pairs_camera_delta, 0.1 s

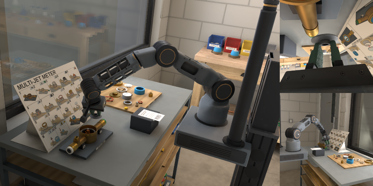R -204 85 1297, 0 55 84, -99 -14 9, 21. Base. Camera 694, 10 -92 -38

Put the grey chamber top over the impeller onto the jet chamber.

position x=-8 y=+16 z=-52 rotation rx=+0.3 ry=+3.8 rz=+1.4 grip=-5 | base forward=+0 left=+0 turn_left=+0.0
